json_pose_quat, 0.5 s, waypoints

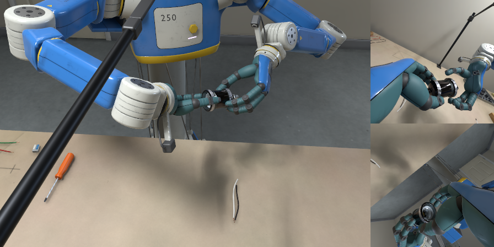R 534 -44 266, -15 97 -21, -76 -25 -60, 58, tips 15 10 125, 21 84 125, 4 84 125. L 525 10 258, 5 -93 -37, -99 -8 8, 38, tips 15 -19 124, 21 -71 125, 4 -73 125. Base. Camera 1058 -234 742, -69 19 -70, 27 96 0
{"right": {"position": [0.534, -0.044, 0.266], "rotation": [0.544, -0.722, 0.286, 0.319], "gripper": 0.058, "thumb": [0.015, 0.010, 0.125], "index": [0.021, 0.084, 0.125], "middle": [0.004, 0.084, 0.125]}, "left": {"position": [0.525, 0.010, 0.258], "rotation": [0.403, 0.622, -0.545, 0.391], "gripper": 0.038, "thumb": [0.015, -0.019, 0.124], "index": [0.021, -0.071, 0.125], "middle": [0.004, -0.073, 0.125]}, "base": [0.000, 0.000, 0.000]}

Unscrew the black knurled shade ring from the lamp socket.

{"right": {"position": [0.532, -0.044, 0.266], "rotation": [0.540, -0.720, 0.291, 0.324], "gripper": 0.056, "thumb": [0.015, 0.013, 0.125], "index": [0.021, 0.081, 0.125], "middle": [0.004, 0.081, 0.125]}, "left": {"position": [0.524, 0.011, 0.259], "rotation": [0.406, 0.624, -0.544, 0.388], "gripper": 0.023, "thumb": [0.017, -0.048, 0.116], "index": [0.020, -0.054, 0.120], "middle": [0.005, -0.061, 0.122]}}
